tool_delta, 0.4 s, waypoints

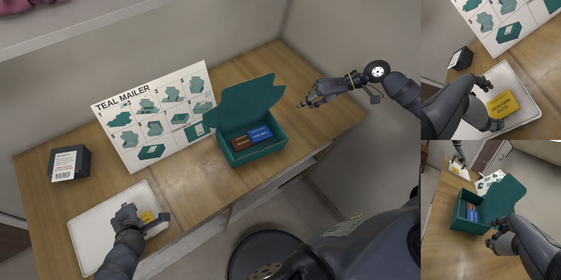R 378 717 565, -27 96 0, -96 -27 1, 10, tips 18 48 123, 23 100 126, 5 47 123, -10 41 60, -22 40 54. L -245 812 163, 0 100 0, 57 0 -82, 72, tips 15 -3 124, 24 -90 126, 6 -90 126, -10 -40 66, -21 -39 60. Base. Camera 870, -1 86 50, 100 1 0

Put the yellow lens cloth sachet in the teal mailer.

R500501500500500500504t498498501i500502500m501502501r500500500l501500499 L498498539500500500499t500501500i500500500m500500500r500500500l500500500 B500500500
